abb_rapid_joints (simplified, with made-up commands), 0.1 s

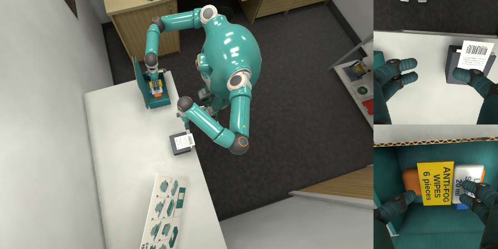R joints 82 40 -58 101 75 -99 -13, 466 -66 70, 9 -1 -100, 4 100 0, 68, tips 0 -39 140, 12 47 143, -12 45 143. L joints 71 88 -40 127 103 -96 -31, 361 289 172, 4 -2 -100, 0 100 -2, 51, tips 0 33 133, 12 -34 136, -12 -34 136. Torso joints 468. Base. Camera 430 604 1145, -7 -28 -96, -96 29 -1
T_ROB_R: MoveAbsJ [81.8,39.5,-57.7,101.4,74.6,-99.5,-13.2], v10, fine, tool0;
T_ROB_R: g_MoveTo 68.2;
T_ROB_R: Set_thumb [0.0,-39.2,140.4];
T_ROB_R: Set_index [11.5,47.1,143.4];
T_ROB_R: Set_middle [-11.5,45.0,142.7];
T_ROB_L: MoveAbsJ [71.0,88.0,-39.8,126.9,103.0,-96.3,-31.3], v10, fine, tool0;
T_ROB_L: g_MoveTo 50.5;
T_ROB_L: Set_thumb [0.0,33.2,132.6];
T_ROB_L: Set_index [11.5,-34.4,136.1];
T_ROB_L: Set_middle [-11.5,-34.4,136.3];
Set_torso [467.9];
Set_base [0.0,0.0,0.0];

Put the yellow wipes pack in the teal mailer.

T_ROB_R: MoveAbsJ [88.8,41.6,-60.6,103.2,81.3,-100.8,-8.9], v300, fine, tool0;
T_ROB_R: g_MoveTo 48.4;
T_ROB_R: Set_thumb [0.0,-29.2,129.4];
T_ROB_R: Set_index [11.5,31.1,131.4];
T_ROB_R: Set_middle [-11.5,30.0,130.7];
T_ROB_L: MoveAbsJ [74.0,81.6,-41.2,121.0,102.3,-98.1,-31.6], v300, fine, tool0;
T_ROB_L: g_MoveTo 74.6;
T_ROB_L: Set_thumb [0.0,48.9,145.7];
T_ROB_L: Set_index [11.5,-43.0,145.6];
T_ROB_L: Set_middle [-11.5,-43.1,145.8];
Set_torso [469.3];
